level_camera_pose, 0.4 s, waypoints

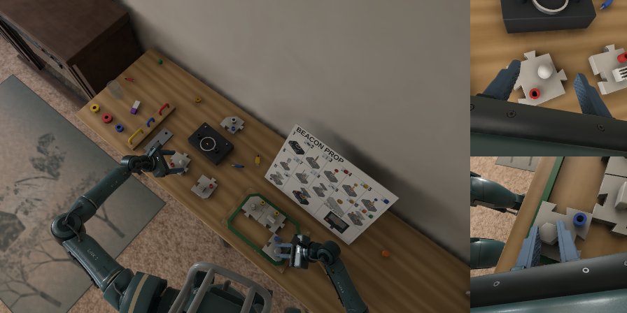R 147 1267 160, -69 71 12, 17 0 99, 23. L -252 1260 513, 63 71 33, 47 0 -88, 76. Base. Camera 1324, -1 92 39, 100 1 0
R537817290431571512517500599023 L437815378563571533547500412076 B500500500

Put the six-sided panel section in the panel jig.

R537818290431571512517500599000 L437815378563570532546500411076
